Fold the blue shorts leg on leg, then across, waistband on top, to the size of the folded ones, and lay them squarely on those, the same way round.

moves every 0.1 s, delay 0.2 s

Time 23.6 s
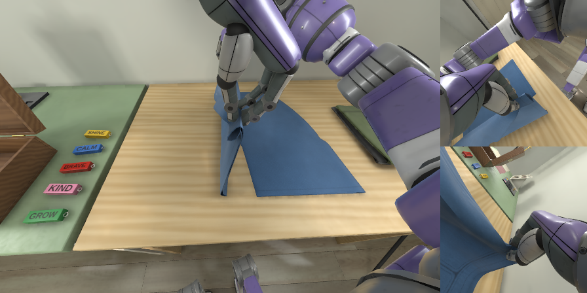C552 R510560394479591536402479496002t514534625i521550625m507552626r487547621e578537319 L512535294480598499402480501000t514458624i519443624m504443626r488448621e429504276 E478552

R509498500500499501500 L515496500500499501500
R507500500 L512500500
R504501501500499500500 L507502501501500501500
L503501500
L500500500500500500500
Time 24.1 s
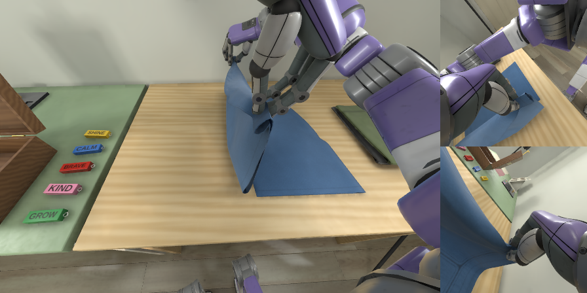C552 R515558395476591535403477494002t514534625i521550625m507552626r487547621e580537318 L520533294478598499402478500000t514458624i519443624m504443626r488448621e438500278 E478552

R500499500
hold
hold
hold
hold
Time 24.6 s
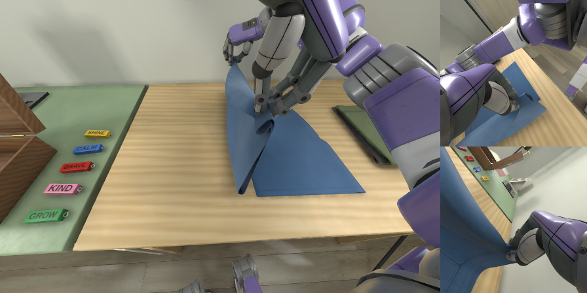C552 R515558395476591535403477494002t514534625i521550625m507552626r487547621e580537318 L520533294478597499403478500000t514458624i519443624m504443626r488448621e439500278 E478552

hold
hold
hold
R499500500 L499499500 B500499500
R497500500 L498499500 B499498500
R496500500 L497500500 B499497500
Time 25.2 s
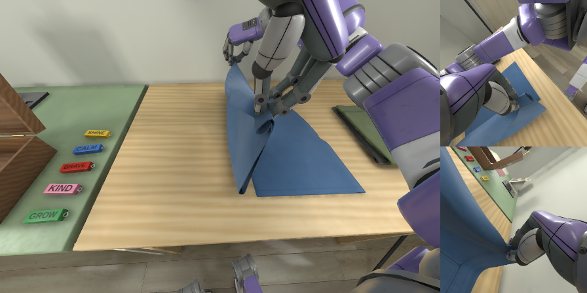C552 R515558395476591535403477494002t514534625i521550625m507552626r487547621e580537318 L520533294478597499403478500000t514458624i519443624m504443626r488448621e439500278 E478552

R496500499 L496500499 B499496499
R494500499 L494500499 B499495499
R493500500 L494500499 B498494499
R492500499 L493500499 B498493499
R492500499 L492500499e492499496 B497493499
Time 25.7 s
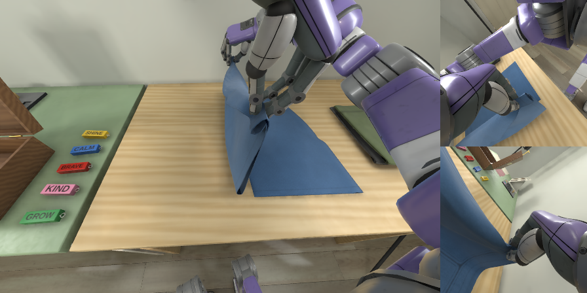C552 R513558394476591535403477494002t514534625i521550625m507552626r487547621e579537319 L518533294478597499403478500000t514458624i519443624m504443626r488448621e437501278 E478552

R491500500 L491500500e491498495 B497492499
R488499499 L489499499500499500500 B497491499
R488499499500499501500 L489499499 B497490499
R487501499 L488500499 B497489499
R487501499 L487500499 B497488499
